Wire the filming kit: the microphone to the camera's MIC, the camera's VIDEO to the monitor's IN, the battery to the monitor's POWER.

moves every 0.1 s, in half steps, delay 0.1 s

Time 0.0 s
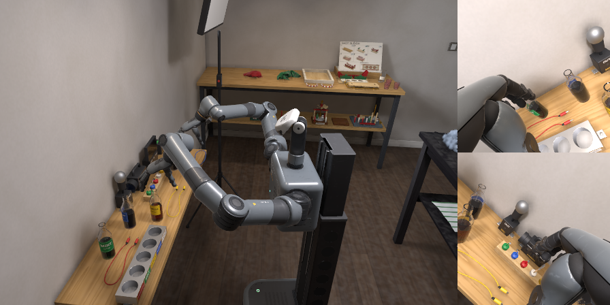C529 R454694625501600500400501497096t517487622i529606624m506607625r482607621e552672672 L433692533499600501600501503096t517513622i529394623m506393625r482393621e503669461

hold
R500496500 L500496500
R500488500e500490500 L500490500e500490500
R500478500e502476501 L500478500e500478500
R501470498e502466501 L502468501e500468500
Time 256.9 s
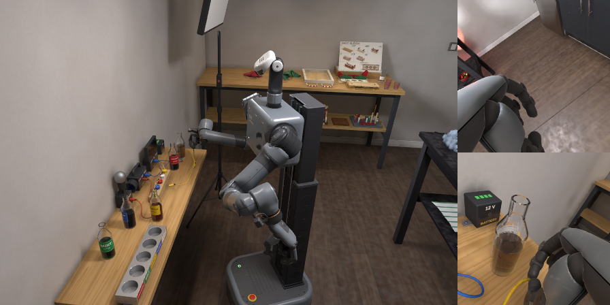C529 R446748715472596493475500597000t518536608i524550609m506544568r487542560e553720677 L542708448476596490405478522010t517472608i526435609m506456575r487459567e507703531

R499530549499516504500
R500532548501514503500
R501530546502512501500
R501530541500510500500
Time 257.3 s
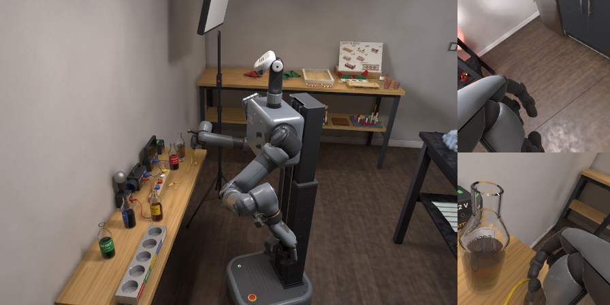C529 R447755726469595496487500599000t518536608i524550609m506544568r487542560e551721677 L542708448476596490405478522010t517472608i526435609m506456575r487459567e507703531

R502530542500510500500
R501528539500510500500
R501524535500508500500
R501520529502506501500e494498510
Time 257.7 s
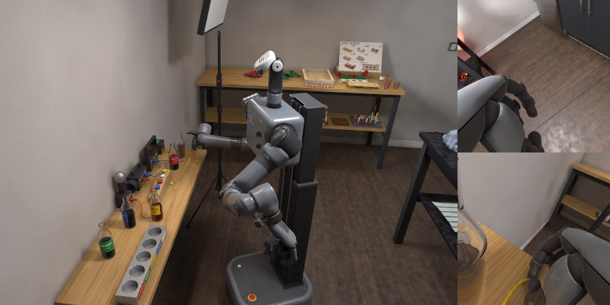C529 R447762735469595498495500600000t518536608i524550609m506544568r487542560e547722678 L542708448476596490405478522010t517472608i526435609m506456575r487459567e507703531

R501514520502504501500
R500508511500504500500
R500502504
hold
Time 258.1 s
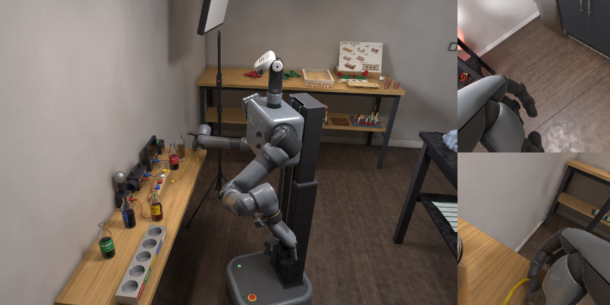C529 R447765740469595499498500600000t518536608i524550609m506544568r487542560e545722680 L542708448476596490405478522010t517472608i526435609m506456575r487459567e507703531

hold
R498506499
R496514500t500502499i500500499m500499501r500499502
R496514500t500496500i501508500m500499504r500499504
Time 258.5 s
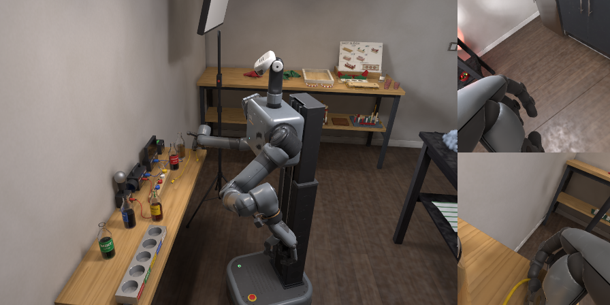C529 R447766740469595500499500600000t518536608i524550609m506544568r487542560e545722680 L542708448476596490405478522010t517472608i526435609m506456575r487459567e507703531

R498510499t499492500i501514500m500500506r500500506
R500506500t499491501i501514500m500500506r500499505
Rt500494500
hold
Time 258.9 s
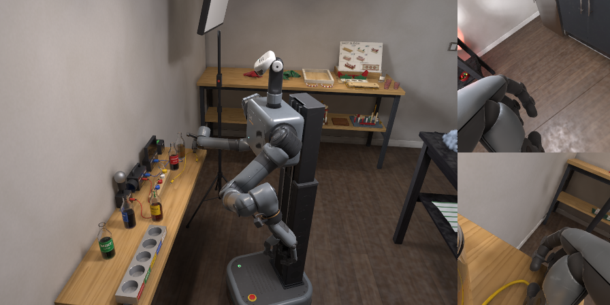C529 R446768740469595500499500600008t517529608i525564609m506544574r487540566e544722679 L542708448476596490405478522010t517472608i526435609m506456575r487459567e507703531

R500498500500498500500
R502492501500494500500
R506482500500488500500
R512470498498480499500
